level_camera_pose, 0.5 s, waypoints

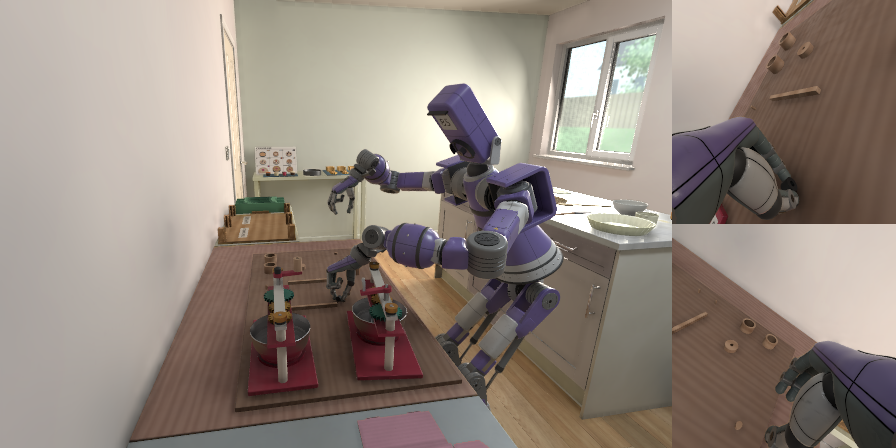R 25 349 1419, 0 100 -1, -98 0 -17, 38, tips 15 20 124, 24 73 125, 6 73 126, -10 40 66. L 9 515 1005, -10 97 -21, 90 0 -44, 4, tips 15 -33 124, 16 -60 125, 7 -44 70, -10 -40 61. Base. Camera 542, 0 28 96, 100 0 0
R506587605500600499402500483038t500500500i500500500m500500500r500500500 L502629501490597479590500456004t500500500i500500500m500500500r500500500 B500500500

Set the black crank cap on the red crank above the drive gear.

R506587605500600500402500482038t500500501r500500499 L502626502490597478591500458000t501494499i501505499m500500497r500499498 B501500500
